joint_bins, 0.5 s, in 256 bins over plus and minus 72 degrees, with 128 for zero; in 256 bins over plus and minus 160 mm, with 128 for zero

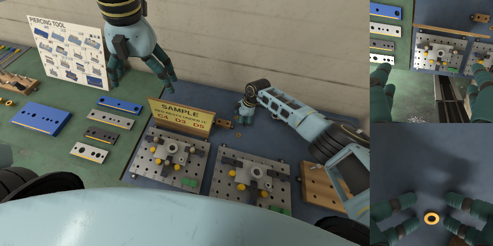R joints 56 26 -76 56 -115 72 24, 551 -207 -5, 0 0 -100, -99 -12 0, 32, tips 19 -24 109, 19 24 109, -19 24 109, -19 -24 109. L joints 116 48 -87 119 116 -101 164, 363 143 396, 0 0 -100, 0 -100 0, 112, tips 19 66 131, 19 -66 131, -19 -66 131, -19 66 131. Torso joints 831. Base. Camera 120 10 653, 48 7 -87, 15 -99 0

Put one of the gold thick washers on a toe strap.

128 128 128 128 128 128 128 15 128 137 126 128 119 126 128 118 126 128 138 126 128 128 128 128 128 128 128 255 128 128 128 128 128 128 128 128 128 128 128 128 128 128 128 128
